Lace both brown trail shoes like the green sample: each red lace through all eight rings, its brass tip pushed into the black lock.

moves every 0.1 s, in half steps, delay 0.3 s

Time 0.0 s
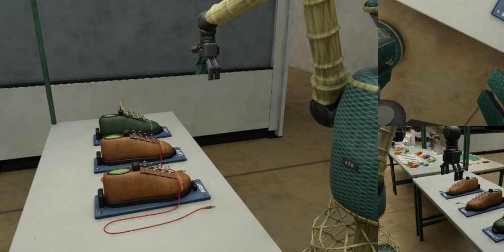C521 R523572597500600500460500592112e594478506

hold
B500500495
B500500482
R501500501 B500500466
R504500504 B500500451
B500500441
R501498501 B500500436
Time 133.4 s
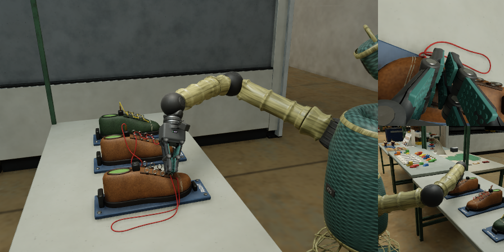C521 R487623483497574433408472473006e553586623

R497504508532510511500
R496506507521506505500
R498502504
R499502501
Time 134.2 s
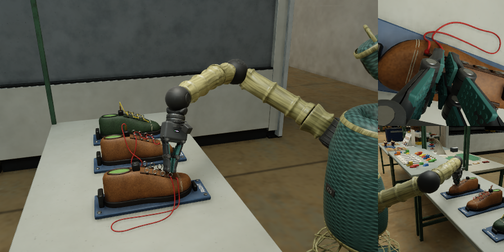C521 R486623486487588454408472473006e556570615

R500498497
R503498492489496497500
R506498489478494494500
R504500490473492492500
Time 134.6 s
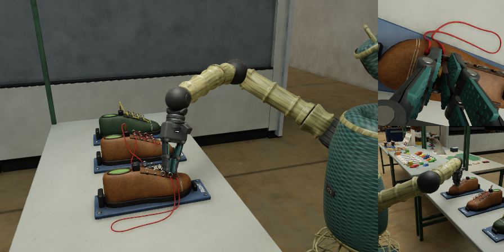C521 R486623486487588454408472473012e556570615

R506498489475492494500
R503500492483496497500
R502500496493498498500
hold
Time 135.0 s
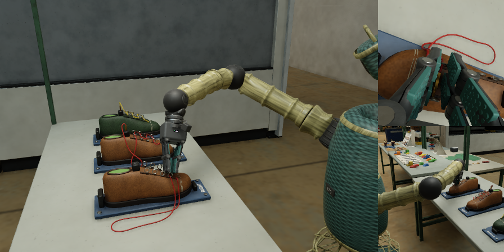C521 R486623484493580440408472473012e555577619

hold
R500500497
R499500496501500499488
R497500497
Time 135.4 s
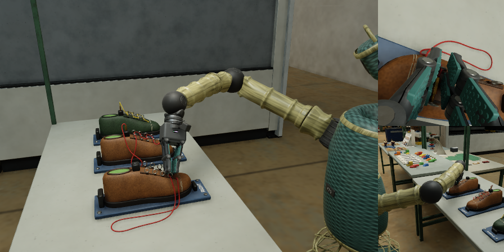C521 R487623483495577436408472473012e554582621

hold
hold
hold
R501498501507502502500
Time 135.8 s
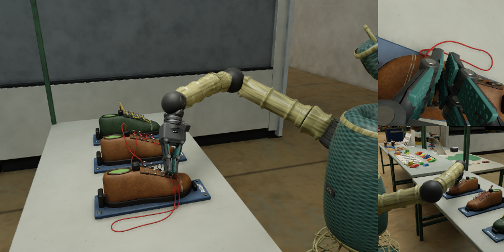C521 R486623483496577437408473473006e554581620

R501496504513504505500e505474487
R500498508517506506500
R497504514518506505500
R494504511514504503500
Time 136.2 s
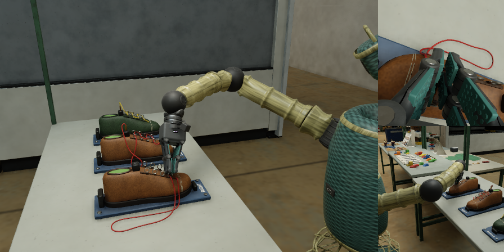C521 R486623483494579439408472473006e554580620

R497504503508502503500
hold
R500502500500500500510
R500500500499500499508
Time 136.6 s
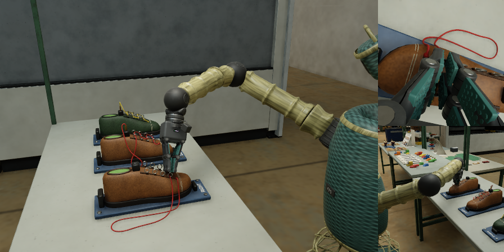C521 R486623485490585448408472473006e555574617

R500500500500500500500
hold
R501498499504500502500
R504486499525506506500e507452463
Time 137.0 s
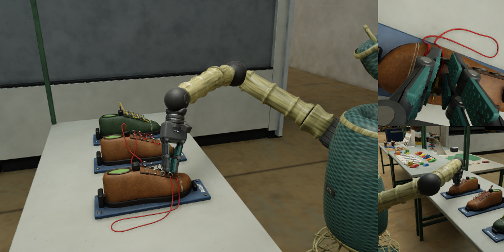C521 R486623485489585449408472473014e556573617

R507472502545514512500
R502476517546514514500
R492490541538512511508
R483500558527510508500
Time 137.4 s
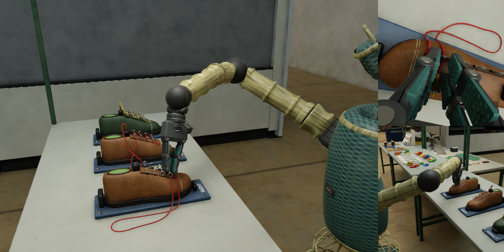C521 R486622486485590460408473473014e556569613

R485498553518506505500e514484503
R488502539513502505500
R485510528508502503500
R491510514506502500500
